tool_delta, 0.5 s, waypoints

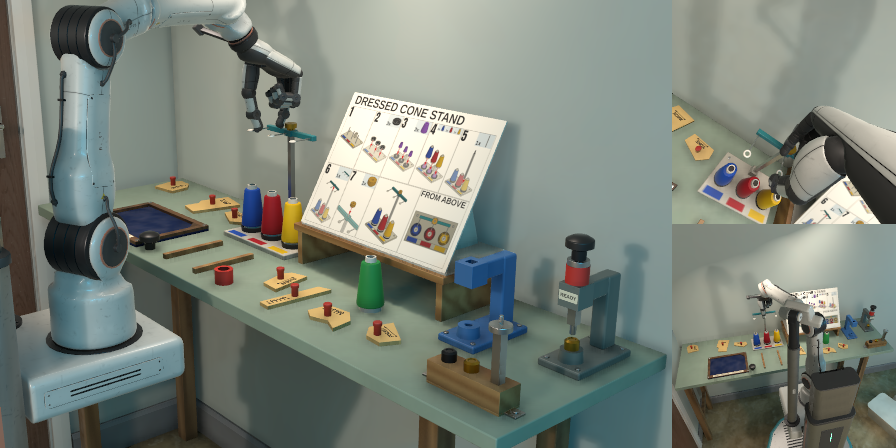R -147 411 2099, 0 100 -1, 77 1 64, 22, tips 21 35 176, 22 95 177, 9 62 106, -14 57 94, -30 56 84. Base. Camera 1490, 0 30 96, 100 0 0

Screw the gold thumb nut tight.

R505514499500500500507t500500500i498514502m500500499r500500499l500500500 B500500500
